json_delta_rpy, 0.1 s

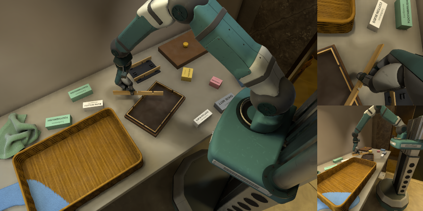R 557 28 886, -56 -22 -80, 75 29 -60, 0, tips 37 51 119, 20 46 120, 5 40 64. Base. Camera 125 486 1704, 30 -46 -84, -84 -55 0

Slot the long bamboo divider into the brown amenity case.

{"arm": {"position": {"x": -10.5, "y": -4.6, "z": 0.3}, "rotation": {"roll": 0.0, "pitch": 0.0, "yaw": -10.6}}}
